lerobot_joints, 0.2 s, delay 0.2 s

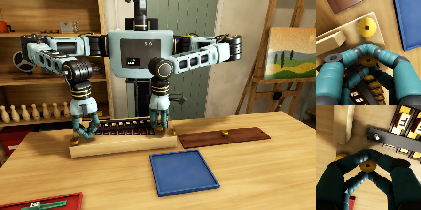R joints 96 43 -101 97 93 -82 -60, 494 -176 81, 0 0 -100, -40 92 0, 0, tips 20 -3 129, 19 3 130, -19 2 129, -19 -4 130. L joints 97 30 -102 101 -86 81 56, 454 79 80, 0 0 -100, 97 -24 0, 0, tips 20 1 128, 19 -5 130, -19 -2 129, -19 4 129. Torso joints 637. Base. Camera 1083 46 442, -92 4 -40, 4 100 1
{"right_j1.pos": 95.8, "right_j2.pos": 42.9, "right_j3.pos": -101.2, "right_j4.pos": 97.2, "right_j5.pos": 93.2, "right_j6.pos": -82.1, "right_j7.pos": -60.1, "right_grip.pos": 0, "right_thumb_x.pos": 19.6, "right_thumb_y.pos": -2.6, "right_thumb_z.pos": 129.4, "right_index_x.pos": 18.6, "right_index_y.pos": 3.1, "right_index_z.pos": 130.4, "right_middle_x.pos": -18.6, "right_middle_y.pos": 2.1, "right_middle_z.pos": 129.2, "right_ring_x.pos": -18.6, "right_ring_y.pos": -3.7, "right_ring_z.pos": 129.8, "left_j1.pos": 96.7, "left_j2.pos": 30.4, "left_j3.pos": -101.8, "left_j4.pos": 100.8, "left_j5.pos": -85.8, "left_j6.pos": 80.6, "left_j7.pos": 55.8, "left_grip.pos": 0, "left_thumb_x.pos": 19.9, "left_thumb_y.pos": 1.4, "left_thumb_z.pos": 128.1, "left_index_x.pos": 18.6, "left_index_y.pos": -4.6, "left_index_z.pos": 130.0, "left_middle_x.pos": -18.6, "left_middle_y.pos": -1.7, "left_middle_z.pos": 129.0, "left_ring_x.pos": -18.6, "left_ring_y.pos": 4.5, "left_ring_z.pos": 128.8, "t1.pos": 636.6, "forward.pos": 0.0, "left.pos": 0.0, "turn_left.pos": 0.0}

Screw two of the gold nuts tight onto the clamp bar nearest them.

{"right_j1.pos": 97.4, "right_j2.pos": 43.8, "right_j3.pos": -98.7, "right_j4.pos": 98.4, "right_j5.pos": 94.8, "right_j6.pos": -85.6, "right_j7.pos": -91.8, "right_grip.pos": 0, "right_thumb_x.pos": 18.6, "right_thumb_y.pos": 9.4, "right_thumb_z.pos": 123.5, "right_index_x.pos": 18.6, "right_index_y.pos": -17.8, "right_index_z.pos": 117.4, "right_middle_x.pos": -18.6, "right_middle_y.pos": -15.9, "right_middle_z.pos": 118.3, "right_ring_x.pos": -18.6, "right_ring_y.pos": 15.3, "right_ring_z.pos": 118.7, "left_j1.pos": 100.8, "left_j2.pos": 30.8, "left_j3.pos": -101.8, "left_j4.pos": 102.0, "left_j5.pos": -82.2, "left_j6.pos": 81.9, "left_j7.pos": 85.3, "left_grip.pos": 0, "left_thumb_x.pos": 19.0, "left_thumb_y.pos": -9.8, "left_thumb_z.pos": 121.8, "left_index_x.pos": 18.6, "left_index_y.pos": 17.1, "left_index_z.pos": 116.8, "left_middle_x.pos": -18.6, "left_middle_y.pos": 18.5, "left_middle_z.pos": 116.1, "left_ring_x.pos": -18.6, "left_ring_y.pos": -14.8, "left_ring_z.pos": 117.2, "t1.pos": 636.8, "forward.pos": 0.0, "left.pos": 0.0, "turn_left.pos": 0.0}
